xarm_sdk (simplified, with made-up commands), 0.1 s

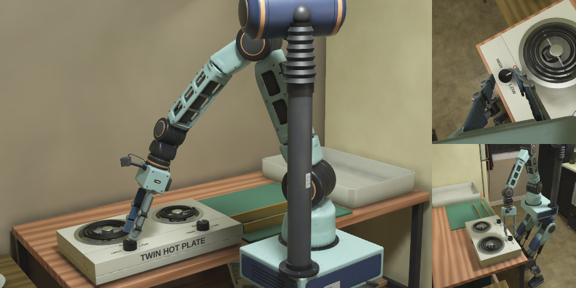R 399 295 127, 12 40 -91, 97 -26 1, 47. Base. Camera -1010 1008 741, 79 -56 -24, -58 -81 -3
arm.set_servo_cartesian([398.6, 294.8, 127.0, 179.4, -24.8, 75.4])
arm.set_gripper_position(290)
base.move(0.0, 0.0, 0.0)

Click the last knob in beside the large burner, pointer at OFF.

arm.set_servo_cartesian([399.9, 295.7, 129.0, 179.5, -24.9, 74.9])
